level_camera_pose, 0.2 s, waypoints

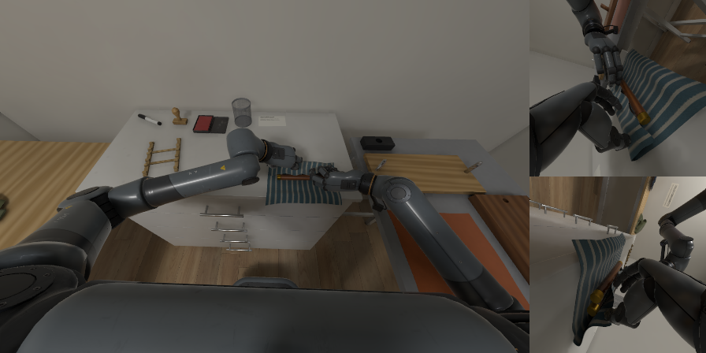R 199 489 364, -23 42 88, -96 3 -27, 46, tips 17 15 124, 26 78 125, 6 77 125, -13 41 66. L 66 486 391, 10 86 49, -99 8 7, 49, tips 17 -14 123, 26 -79 125, 6 -79 125, -13 -40 67. Base. Head 2 55. Camera 1395, 0 82 57, 100 0 0
R550622341477542588404503473046t500500500i500500500m500500500r500500500 L517622348510586549401508507049t500500500i500500500m500500500r500500500 B500500500 E500500

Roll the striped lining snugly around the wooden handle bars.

R550622341477542588404503473048t500499500i500502500m500503500r500499501 L517622348510586550401507507049t500501500r500500499
